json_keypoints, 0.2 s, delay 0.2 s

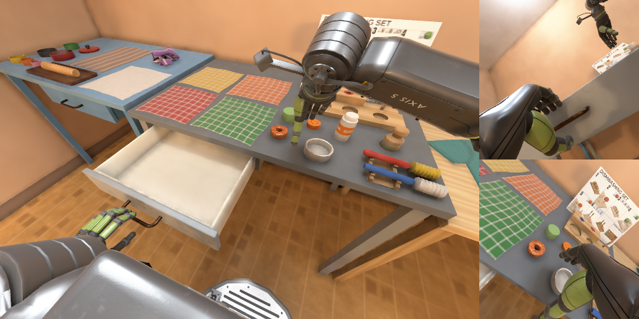R 489 27 960, 0 0 -100, 100 0 0, 96, tips 15 -12 123, 21 106 124, 4 106 125, -13 107 122, -28 104 102. L 162 368 770, 90 -4 -44, -44 1 -90, 56, tips 15 -11 124, 21 -82 125, 4 -82 125, -13 -82 121, -28 -85 109. Base. Head 22 47. Camera 93 31 1226, 64 25 -73, 37 -93 0
{"right": {"points": [489.2, 27.5, 1079.8, 431.2, 27.4, 959.8, 547.2, 27.4, 959.8], "thumb": [14.9, -12.0, 123.1], "index": [21.1, 105.6, 124.2], "middle": [3.9, 106.3, 125.3], "ring": [-12.6, 106.7, 121.6], "little": [-28.2, 104.3, 102.2]}, "left": {"points": [54.3, 373.2, 822.6, 145.3, 368.4, 735.9, 178.6, 367.3, 803.9], "thumb": [14.6, -11.5, 124.0], "index": [21.1, -82.5, 125.0], "middle": [3.7, -82.0, 125.2], "ring": [-12.9, -82.0, 121.2], "little": [-27.7, -84.7, 109.1]}, "base": [0.0, 0.0, 0.000], "head": [0.381, 0.815]}

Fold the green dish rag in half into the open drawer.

{"right": {"points": [489.4, 27.3, 1079.8, 431.3, 27.3, 959.8, 547.3, 27.3, 959.7]}, "left": {"points": [43.1, 374.6, 828.8, 134.1, 369.1, 742.1, 167.3, 368.5, 809.9], "thumb": [14.5, -11.7, 124.0], "index": [21.2, -82.1, 125.0], "middle": [3.7, -82.1, 125.1], "ring": [-12.8, -82.0, 121.2], "little": [-28.0, -84.8, 109.5]}}
